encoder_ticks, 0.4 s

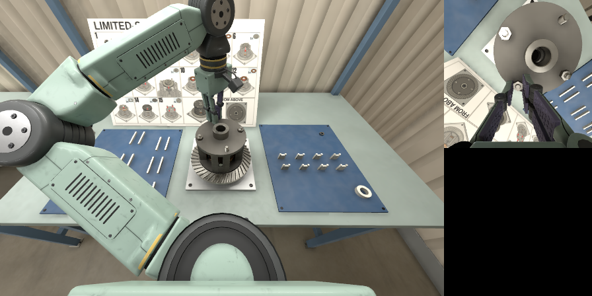R joints -64 109 62 111 61 107 76, 613 21 164, 0 0 -100, -74 68 0, 16. Torso joints 590. Base. Head 0 50. Camera 233 0 459, 64 0 -77, 0 -100 0
1321,3289,2749,3313,2739,3270,2912,16,590,0,0,2048,2049,2617

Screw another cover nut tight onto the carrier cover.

1322,3286,2747,3313,2742,3274,3523,10,590,0,0,2048,2048,2617
